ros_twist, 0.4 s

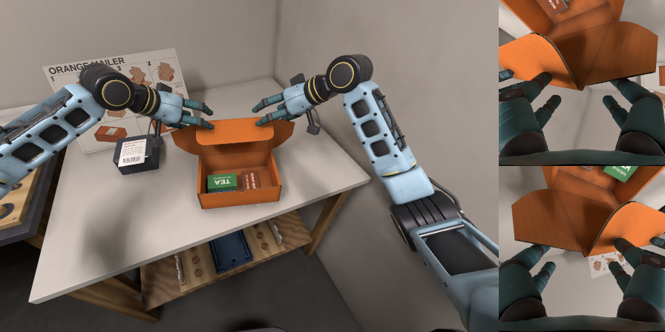R 618 -117 223, 46 55 -70, -50 81 31, 80, tips 18 -47 131, 19 49 131, -19 47 131, -19 -47 131. L 613 86 224, 48 -53 -70, 47 83 -32, 73, tips 19 43 131, 19 -47 131, -19 -38 132, -19 39 132. Base. Head -6 48. Camera 131 -8 565, 66 -7 -75, -10 -100 0

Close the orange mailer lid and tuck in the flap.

right_twist: {linear: {x: -0.022, y: -0.002, z: -0.004}, angular: {x: 0.07, y: 0.13, z: -0.46}}
right_gripper: {position: 0.010}
right_thumb: {thumb_x: 0.000, thumb_y: 0.065, thumb_z: -0.008}
right_index: {index_x: 0.000, index_y: -0.084, index_z: -0.017}
right_middle: {middle_x: 0.000, middle_y: -0.087, middle_z: -0.017}
right_ring: {ring_x: 0.000, ring_y: 0.084, ring_z: -0.017}
left_twist: {linear: {x: -0.023, y: 0.001, z: -0.003}, angular: {x: -0.07, y: 0.15, z: 0.44}}
left_gripper: {position: 0.066}
left_thumb: {thumb_x: 0.000, thumb_y: 0.020, thumb_z: 0.001}
left_index: {index_x: 0.000, index_y: -0.040, index_z: 0.002}
left_middle: {middle_x: 0.000, middle_y: -0.039, middle_z: 0.004}
left_ring: {ring_x: 0.000, ring_y: 0.038, ring_z: 0.004}
cmd_vel: {linear: {x: 0.000, y: 0.000}, angular: {z: 0.000}}
head: {pan: 0.00, tilt: 0.00}
